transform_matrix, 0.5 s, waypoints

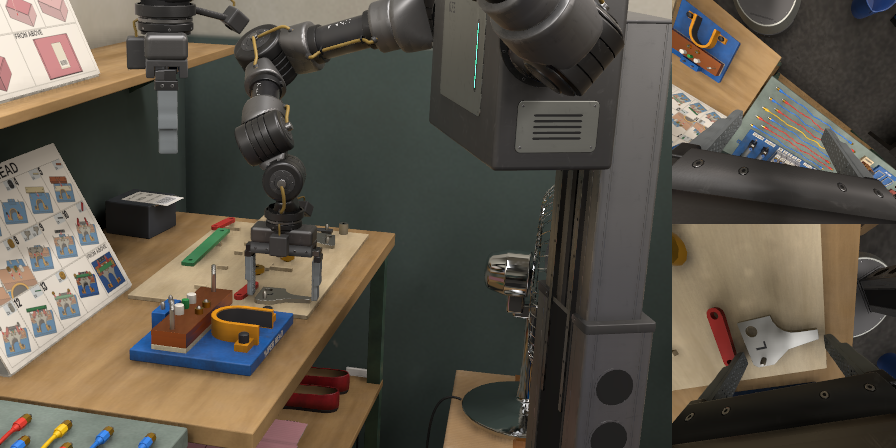R 368 -238 31, 0 0 -100, -94 35 0, 107. L 572 272 421, 0 0 -100, 0 100 0, 110. Base. Camera 580 1498 665, -17 -95 -28, -99 16 3
right matrix: -0.346 -0.938 -0.001 0.368 -0.938 0.346 0.003 -0.238 -0.002 0.002 -1.000 0.031; gripper: 0.107
left matrix: -1.000 0.000 -0.002 0.572 0.000 1.000 -0.001 0.272 0.002 -0.001 -1.000 0.421; gripper: 0.110
base: 0.000 0.000 0.000

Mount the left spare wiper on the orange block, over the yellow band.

right matrix: -0.345 -0.938 0.000 0.368 -0.938 0.345 0.003 -0.239 -0.003 0.001 -1.000 0.022; gripper: 0.067
left matrix: -1.000 0.001 -0.001 0.572 0.001 1.000 0.000 0.272 0.001 0.000 -1.000 0.421
